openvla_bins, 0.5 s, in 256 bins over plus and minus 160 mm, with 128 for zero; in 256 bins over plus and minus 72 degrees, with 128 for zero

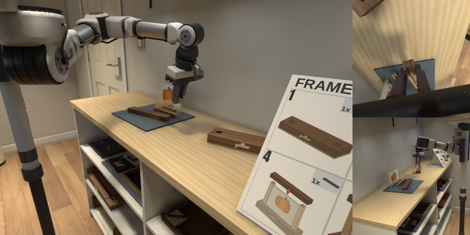R 6 -67 790, -17 82 55, -75 25 -62, 19. Base. Camera 327, 0 -95 -32

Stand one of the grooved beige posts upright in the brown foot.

221 117 67 92 132 88 0 128 128 128
